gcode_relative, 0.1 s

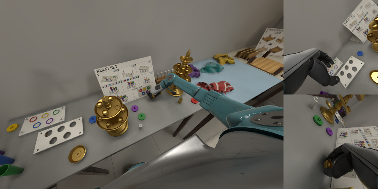R 527 -338 20, 23 -6 -97, 26 97 0, 23, tips 14 27 124, 24 66 126, 7 66 125. L 408 354 337, 0 0 -100, -98 20 0, 42, tips 15 -18 124, 24 -75 126, 6 -75 125. Base. Head -26 49. Camera 115 -34 617, 59 -28 -75, -43 -90 0

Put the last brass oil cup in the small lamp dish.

T1 G91 G1 X0.0 Y-0.1 Z3.0 A0.0 B0.0 C0.0 S8.5
T2 G91 G1 X0.0 Y0.0 Z0.0 A0.0 B0.0 C0.0 S41.9
